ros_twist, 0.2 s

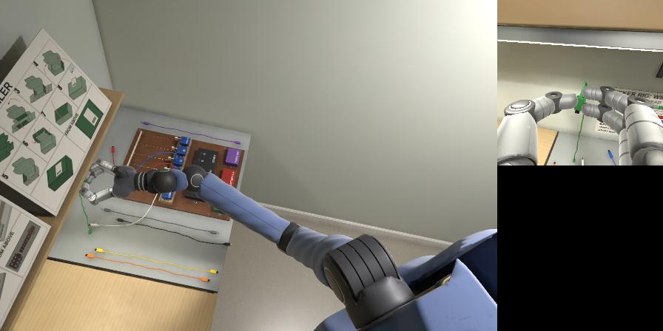R 585 -887 416, 88 -44 -18, -45 -89 -1, 6, tips 0 -15 158, 15 12 160, -15 13 160. Base. Camera 505 -137 1557, -32 -45 -83, -90 42 12

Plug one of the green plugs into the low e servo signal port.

twist: {linear: {x: 0.000, y: 0.000, z: 0.000}, angular: {x: 0.00, y: 0.00, z: 0.00}}
gripper: {position: 0.000}
thumb: {thumb_x: 0.000, thumb_y: 0.000, thumb_z: 0.000}
index: {index_x: 0.000, index_y: 0.000, index_z: 0.000}
middle: {middle_x: 0.000, middle_y: 0.000, middle_z: 0.000}
cmd_vel: {linear: {x: 0.000, y: 0.000}, angular: {z: 0.00}}
